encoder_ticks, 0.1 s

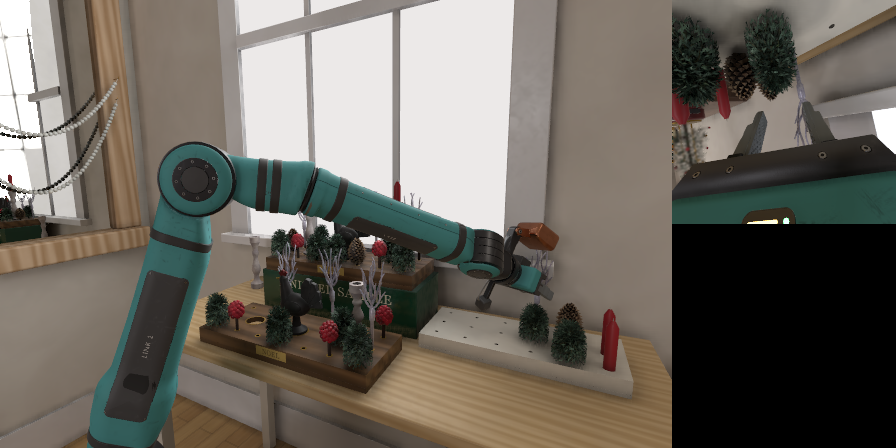R joints 43 13 98 61 20 -70, 759 -560 157, 79 -33 -51, 39 92 0, 51. Camera -162 -694 445, 78 60 -15, 61 -79 -2
2536,2201,3167,2737,2274,1255,51

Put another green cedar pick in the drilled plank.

2538,2206,3174,2782,2271,1207,51
